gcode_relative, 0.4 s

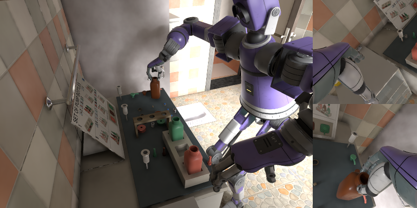R 370 -399 973, 0 0 -100, 68 -74 0, 27, tips 15 25 124, 24 67 125, 6 67 126, -10 40 61. L 492 393 1123, 0 0 -100, -89 46 0, 96, tips 15 12 123, 21 -106 124, 4 -106 125, -13 -107 122. Base. Camera 744 548 1497, -30 -76 -57, -92 40 -5

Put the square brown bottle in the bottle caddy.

T1 G91 G1 X2.5 Y14.1 Z85.0 A0.0 B-0.1 C5.9 S11.5
T1 M100 (thumb) 0.7 5.5 -1.9
T1 M100 (index) -0.1 -2.7 -1.2
T1 M100 (middle) 0.2 -3.5 -0.8
T1 M100 (ring) 0.0 1.2 -2.2
